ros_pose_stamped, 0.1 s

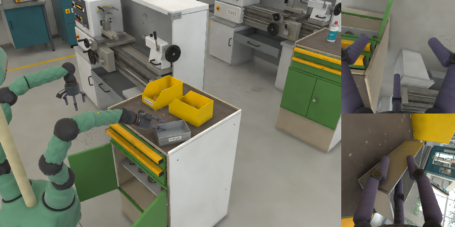R 407 -609 720, 41 -78 -47, 63 -12 76, 36. L 492 -56 740, 0 0 -100, 0 100 0, 102. Camera -917 -928 1707, 82 17 -55, 19 -98 -1
right_pose: {position: {x: 0.4067, y: -0.6093, z: 0.7202}, orientation: {x: 0.750, y: 0.416, z: -0.010, w: 0.515}}
right_gripper: {position: 0.0356}
left_pose: {position: {x: 0.4918, y: -0.0555, z: 0.7400}, orientation: {x: 0.000, y: -1.000, z: -0.001, w: 0.001}}
left_gripper: {position: 0.1020}

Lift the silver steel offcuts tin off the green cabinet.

right_pose: {position: {x: 0.4071, y: -0.6099, z: 0.7188}, orientation: {x: 0.750, y: 0.415, z: -0.010, w: 0.515}}
right_gripper: {position: 0.0000}
left_pose: {position: {x: 0.4919, y: -0.0555, z: 0.7400}, orientation: {x: 0.000, y: -1.000, z: -0.001, w: 0.000}}
